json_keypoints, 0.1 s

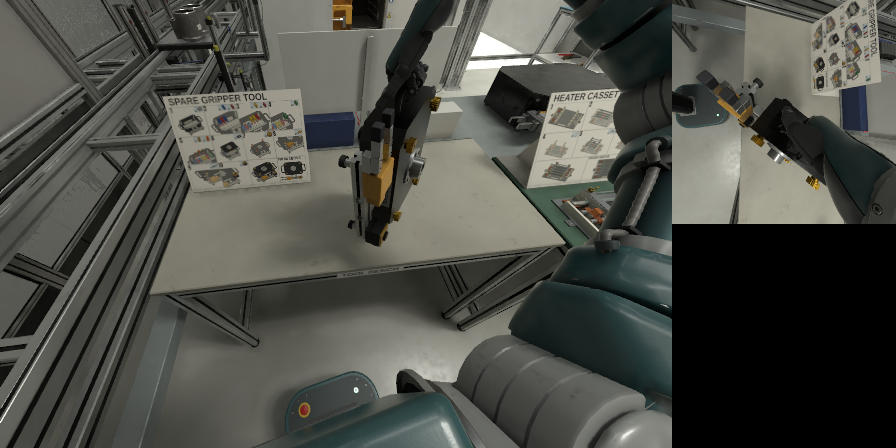R 460 -286 1237, -41 -37 -83, 57 61 -55, 0, tips 55 100 78, 23 53 67, 5 49 63, -12 48 61, -28 44 69. Base. Head -17 52. Camera 133 -30 1420, 58 -17 -79, -29 -96 0
{"arm": {"points": [509.1, -241.4, 1337.6, 454.6, -292.2, 1243.0, 466.0, -280.0, 1232.0], "thumb": [54.6, 99.9, 78.2], "index": [22.7, 53.1, 67.0], "middle": [4.8, 49.3, 62.7], "ring": [-12.0, 48.0, 60.9], "little": [-28.5, 44.3, 69.0]}, "base": [0.0, 0.0, 0.000], "head": [-0.295, 0.908]}

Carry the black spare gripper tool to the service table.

{"arm": {"points": [492.9, -207.3, 1357.5, 436.8, -246.4, 1258.4, 450.3, -235.5, 1248.5], "index": [22.7, 52.7, 63.2], "middle": [4.8, 50.7, 60.3], "ring": [-12.1, 48.5, 58.6], "little": [-28.4, 43.8, 67.8]}, "base": [0.0, -0.1, 0.000]}
